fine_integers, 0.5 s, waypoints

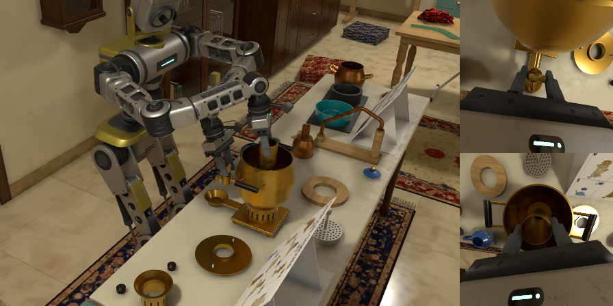R 557 -109 280, 25 9 -96, 35 -94 0, 55. L 425 -110 149, 43 -1 -90, 0 -100 1, 35. Base. Camera 1059 -1326 1056, -39 76 -52, 87 49 5
55704,-10944,27979,-30191,-5422,-4049,5496,42504,-11009,14872,30571,-8,6830,3489,0,0,0

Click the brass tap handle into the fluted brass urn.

55775,-10946,27601,-30215,-5444,-3991,4481,42560,-10958,13619,30612,7,6803,43,-17,3,1
